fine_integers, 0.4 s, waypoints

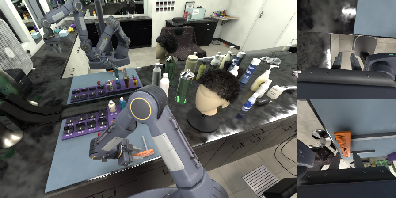R 338 -60 39, 0 -71 -71, 100 0 0, 36. L 263 419 242, 0 0 -100, 0 -100 0, 25. Base. Camera 52 -23 682, 71 -22 -67, -29 -96 0
33790,-5969,3932,17550,17637,-7311,3614,26266,41915,24208,31393,-59,5,2495,0,0,0

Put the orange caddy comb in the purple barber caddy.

33744,-5952,2826,17631,17647,-7258,3614,26242,41946,24201,31397,-58,3,2495,19,54,-1
